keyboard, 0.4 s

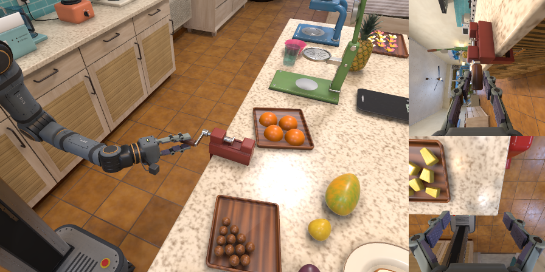R -191 546 -81, 0 100 0, -41 0 -91, 106. L -70 585 563, 90 13 42, -7 99 -15, 27. Camera 651, -1 70 71, 100 1 0

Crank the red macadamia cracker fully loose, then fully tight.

L> w1 x8
